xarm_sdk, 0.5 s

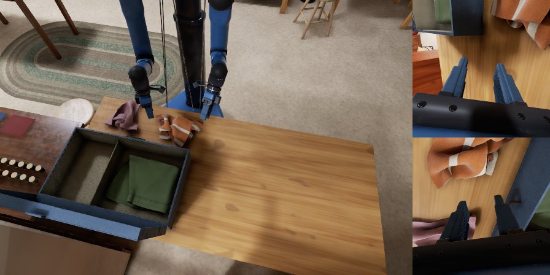R 475 -44 158, 22 12 -97, 85 47 24, 42. L 445 232 178, 69 -14 -71, -70 14 -70, 43. Base. Camera 1080 413 1170, -46 -13 -88, -24 97 -1
right.set_servo_cartesian([475.2, -43.8, 157.6, 165.8, 0.2, 118.8])
right.set_gripper_position(381)
left.set_servo_cartesian([445.2, 231.9, 177.7, -135.2, 0.0, -101.2])
left.set_gripper_position(391)
base.move(0.0, 0.0, 0.0)

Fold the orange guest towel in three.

right.set_servo_cartesian([476.1, -43.8, 157.1, 165.9, 0.1, 118.8])
left.set_servo_cartesian([445.9, 231.9, 177.3, -135.1, 0.0, -101.2])
base.move(-89.1, 0.0, 0.0)
